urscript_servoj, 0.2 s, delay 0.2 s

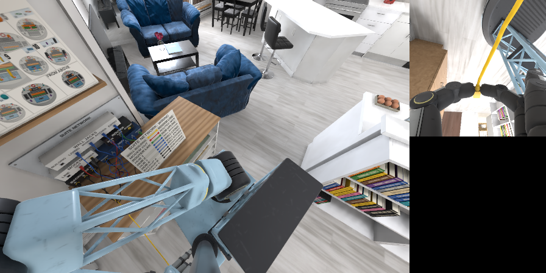R joints -76 49 25 133 17 15 141, -117 366 925, -37 -26 -89, 47 -88 6, 8, tips 0 -17 157, 30 103 174, 0 14 160, -30 95 176. Torso joints 671. Base. Camera -7 158 1809, 41 -35 -84, -65 -76 0
servoj([-1.3268, 0.8585, 0.4447, 2.3183, 0.2964, 0.2654, 2.4688])
rq_move(242)
set_thumb([0.000, -0.017, 0.157])
set_index([0.030, 0.103, 0.174])
set_middle([0.000, 0.014, 0.160])
set_ring([-0.030, 0.095, 0.176])
set_torso([0.671])
set_base([0.000, 0.000, 0.0000])

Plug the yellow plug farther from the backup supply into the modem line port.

servoj([-1.1904, 0.8105, 0.4945, 2.2976, 0.2496, 0.4135, 2.4353])
rq_move(255)
set_thumb([0.000, -0.001, 0.147])
set_index([0.030, 0.108, 0.169])
set_middle([0.000, -0.010, 0.144])
set_base([0.000, 0.000, -0.0001])
